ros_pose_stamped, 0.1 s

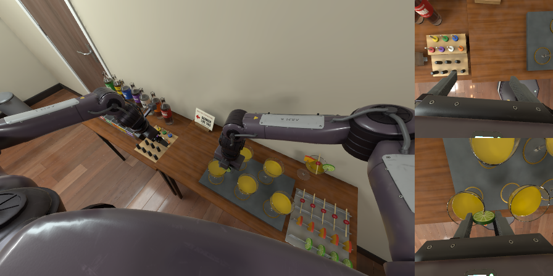R 421 3 197, 0 0 -100, -31 -95 0, 46. L 474 344 242, 27 -13 -96, -43 -90 0, 110. Base. Camera 128 21 818, 56 13 -82, 23 -97 0
right_pose: {position: {x: 0.4210, y: 0.0026, z: 0.1966}, orientation: {x: 0.988, y: -0.156, z: -0.002, w: 0.001}}
right_gripper: {position: 0.0458}
left_pose: {position: {x: 0.4738, y: 0.3439, z: 0.2419}, orientation: {x: 0.965, y: -0.215, z: 0.146, w: 0.035}}
left_gripper: {position: 0.1100}
base: {forward: 0.0000, left: 0.0000, turn_left: 0.000}

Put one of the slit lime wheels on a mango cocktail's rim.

right_pose: {position: {x: 0.4232, y: 0.0029, z: 0.1969}, orientation: {x: 0.988, y: -0.152, z: 0.002, w: 0.000}}
right_gripper: {position: 0.0447}
left_pose: {position: {x: 0.4732, y: 0.3432, z: 0.2424}, orientation: {x: 0.965, y: -0.216, z: 0.146, w: 0.034}}
base: {forward: 0.0001, left: 0.0002, turn_left: 0.000}
